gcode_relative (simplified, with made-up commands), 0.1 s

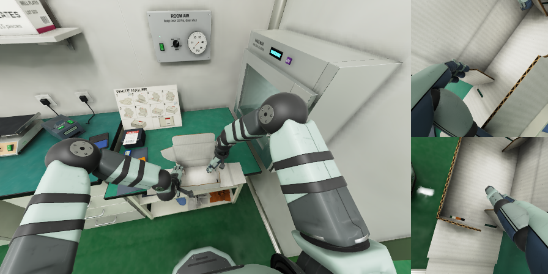R 476 -158 873, -32 -44 -84, 49 68 -54, 25, tips 47 87 63, 22 121 81, 4 129 86, -15 122 82. L 474 58 837, 11 -2 -99, -98 16 -11, 81, tips 13 31 89, 18 -110 90, 3 -110 91, -10 -111 88. Base. Camera 133 -14 1492, 69 -12 -71, -17 -99 0

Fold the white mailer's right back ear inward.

T1 G91 G1 X-2.8 Y-6.0 Z-0.2 A0.0 B-0.2 C1.1 S25.0
